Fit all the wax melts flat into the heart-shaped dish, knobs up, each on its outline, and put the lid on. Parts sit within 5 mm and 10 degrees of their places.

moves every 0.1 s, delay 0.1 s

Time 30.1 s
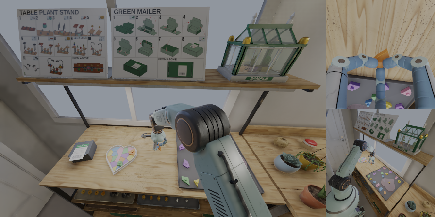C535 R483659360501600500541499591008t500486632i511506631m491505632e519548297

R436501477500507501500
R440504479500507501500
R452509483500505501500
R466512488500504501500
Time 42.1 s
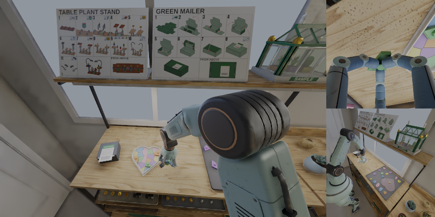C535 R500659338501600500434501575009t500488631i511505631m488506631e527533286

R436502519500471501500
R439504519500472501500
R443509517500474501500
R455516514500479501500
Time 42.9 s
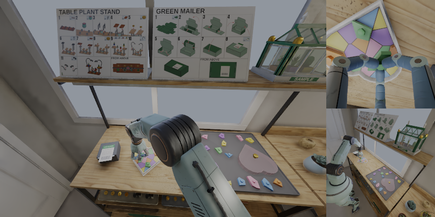C535 R460667349500600500402500522009t500488631i511505631m488506631e506555294

Ri491498495m509498495
hold
hold
R500501500t500503498i491498494
R500503500
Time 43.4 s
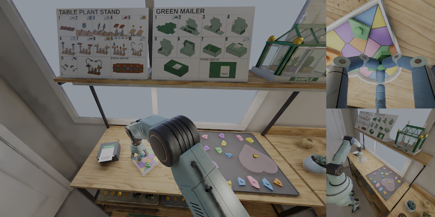C535 R460668349500600500402500522009t500488631i511506632m488506631e506555295

R500505500
R500506500
R500506501500501500500
R500505501
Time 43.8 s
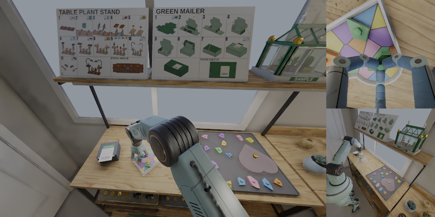C535 R460670349500600500402500522009t500488631i511506631m488506631e506556295

R500505500
R500505500
R500505500
R500506500
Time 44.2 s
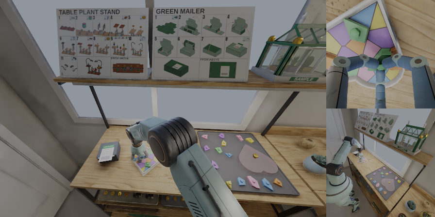C535 R460672349500600500403500523009t500488631i511506631m488506631e505558296

R500506500
R500505500
R500504500
hold
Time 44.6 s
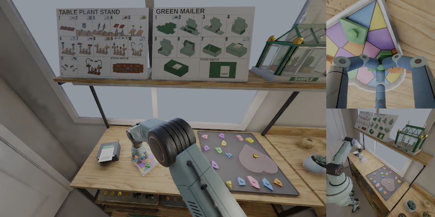C535 R460675349500600500403500523009t500488631i511506631m488506631e505559296

hold
R500501500t500502498i494498496m507498496
Rt500501500i498499499m502499499
Rt500499500i501500500m499500500
R500500499t500497500i503502500m497502500
R500496499t500495500i504503500m496503500
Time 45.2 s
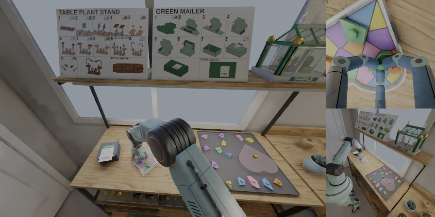C535 R460675349500600500403500523012t500486631i512506631m487507631e505559296

R501489500t500490501i509506501m491506501
R505478500500502500500m493504501
R513470499500505500500i505503501m496503501
R528473498500511500500
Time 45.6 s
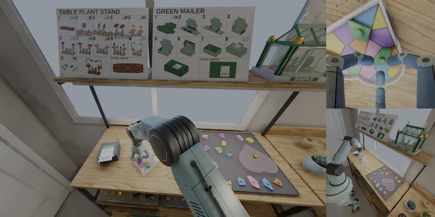C535 R463666349500600501404500526030t500477632i520511632m479512632e508552294

R542483496500517500500
R555492495500522500500i500501500
R563498494499525500500
R567500494499527499500
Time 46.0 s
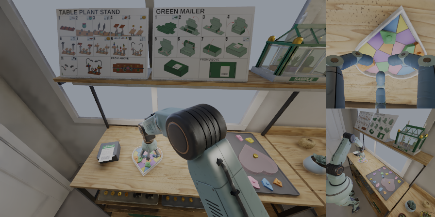C535 R485661347499600501416499555031t500476632i520512632m480512632e521541292

R568500494500528499500
R567500493500527499500
R568500493499528500500
R567500494499527500500
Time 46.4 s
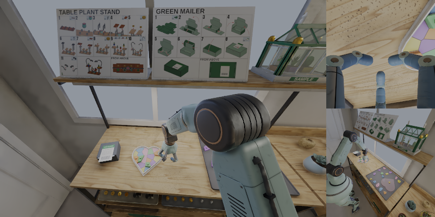C535 R515661345499600500446499584031t500476632i520512632m480512632e536534290

R567500494500527499500
R566500494500527499500
R566500494500527499500
R568500495500527499500
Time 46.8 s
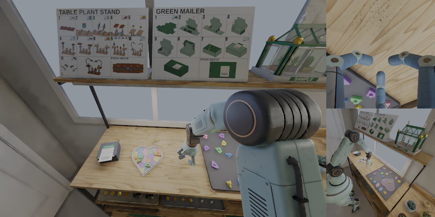C535 R545661342499600500485499599031t500476632i520512632m480512632e550530288

R567500495500527499500
R564502494500526499500
R559505495499524499500
R547511496499519499500
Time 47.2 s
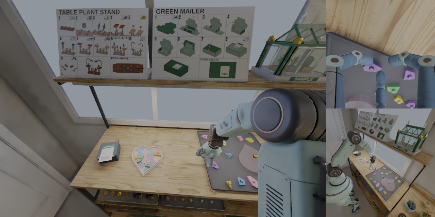C535 R573662340499600500524500597031t500476632i520512632m480512632e563531288

R534515498500513499500
R518513499500507499500
R507508499500503499500
R501504499
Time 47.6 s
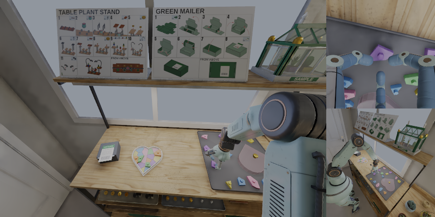C535 R583668339500600500537500593031t500476632i520512632m480512632e569534290

R500501500
hold
hold
R498504500t500505500i496497500m504497500
R497508500500501500500
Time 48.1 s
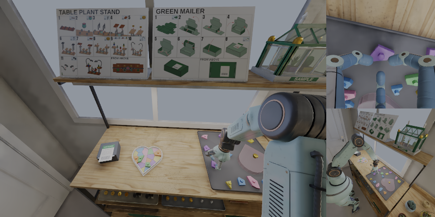C535 R582669340500600500537500593030t500477632i520512632m480512632e568535291

R498511500m504497500
R498513500t500503500i496498500m504498500
R499511500t500503500i496498500m504498500
R500508500t500503500i496498500m504498500
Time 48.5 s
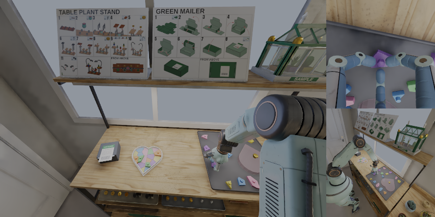C535 R582673339500600500538500593018t500482632i515509632m485508633e569538294

R500505500t500504500i496498500m504498500
Rt500504500i496498500m504498500
Rt500504500i496498500m500500501
Rt500504500i501500500m499501500
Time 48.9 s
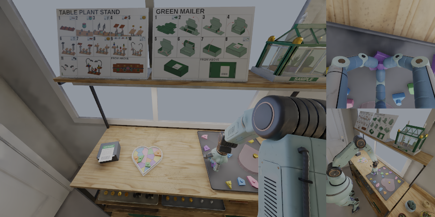C535 R582674340500600500538500593011t500487633i511507633m488507633e569538295

Rt500501499i497498498m504498498
Rt500503497i494496495m508496495
Rt500505496i491494494m510494493
Ri491495494m509495494
R500499500
R500496500i492496495
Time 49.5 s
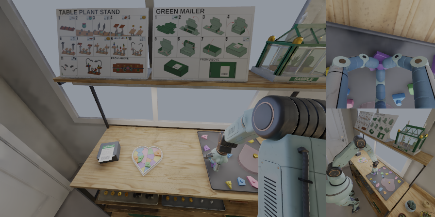C535 R582675340500600500538500593009t500487632i511506632m489506632e569538294

R499489500
R494477500500499500500
R486467500500497500500
R470469499500493500500
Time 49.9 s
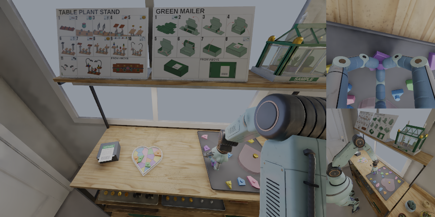C535 R580667340500600500537500593009t500487632i511506632m489506632e566533289

R453477500500488500500
R439488501500485500500
R430496501499483500500
R427499501499482501500
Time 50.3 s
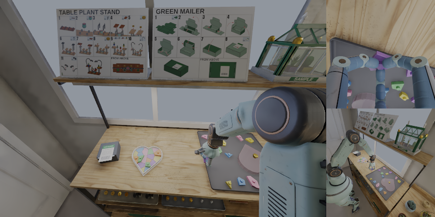C535 R558659339501600500519500598009t500487632i511506632m489506632e554528285

R425500501500481501500
R425501501500481501500
R425501501500482501500
R426500501500482501500
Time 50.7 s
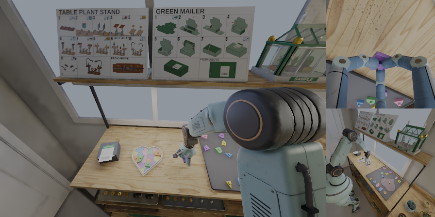C535 R525659339501600500491500600009t500487632i511506632m489506632e539530286

R426501501500482501500
R426501502500482501500
R425501502500481501500
R428504501500482501500
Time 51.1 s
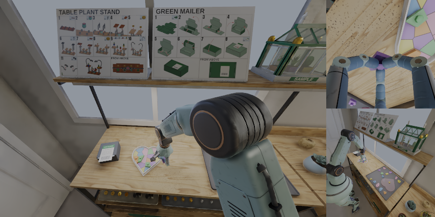C535 R493659339501600500464500593009t500487632i511506632m489506632e523536287

R434509501500484501500
R447516501500487501500
R463521501500491501500
R480517501500495501500
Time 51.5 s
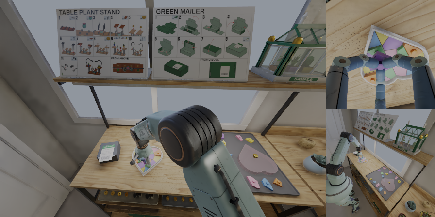C535 R467664339501600500444501583009t500487632i511506632m489506632e509546289

R492510501
R499504500
R500501500500500501500
Ri491497495m508496495
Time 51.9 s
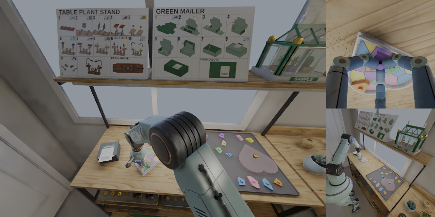C535 R463668339501600500442500581009t500487632i511506632m489506632e507548290

hold
R501501500
R501503500
R500504500
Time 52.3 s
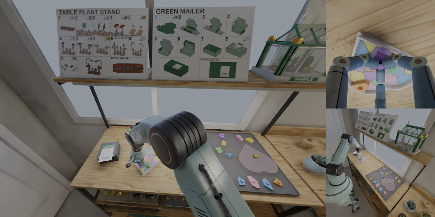C535 R463668339500600500441500581009t500487632i511506632m489506632e508548290

R499505500500501500500
R499505500
R500506500
R500506500
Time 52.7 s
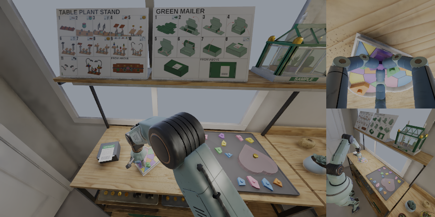C535 R463670339500600500442500582009t500487632i511506632m489506632e507550291

R500506500
R500505500
R500505501
R500505501
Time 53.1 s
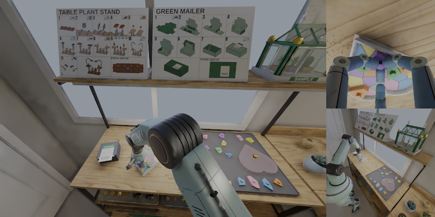C535 R463673339500600500442500582009t500487632i511506632m489506632e506551292

R500505500
R500505500
hold
hold
